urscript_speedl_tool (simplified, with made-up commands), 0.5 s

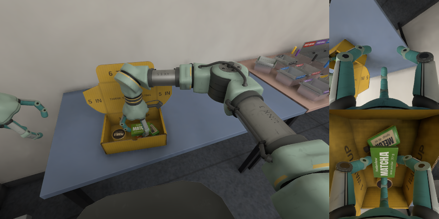R -107 481 399, -1 100 0, -33 0 -94, 61, tips 0 -38 146, 34 19 146, -33 19 147. L -425 373 318, 13 95 29, -97 18 -14, 67, tips 0 41 147, 36 -20 147, -36 -21 147. Base. Camera 524, 0 68 73, 100 0 0

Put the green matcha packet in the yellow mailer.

right: speedl(in_tool([0.001, -0.001, -0.025, -0.01, -0.02, 0.00]), a=5)
right: rq_move(137)
right: set_thumb([0.000, -0.019, 0.003])
right: set_index([0.021, 0.014, 0.005])
right: set_middle([-0.020, 0.013, 0.003])
left: speedl(in_tool([-0.163, -0.090, -0.006, 0.14, 0.30, 0.14]), a=5)
left: rq_move(106)
left: set_thumb([0.000, 0.015, 0.000])
left: set_index([0.014, -0.010, 0.000])
left: set_middle([-0.014, -0.009, 0.000])
set_base([0.000, 0.000, 0.000])
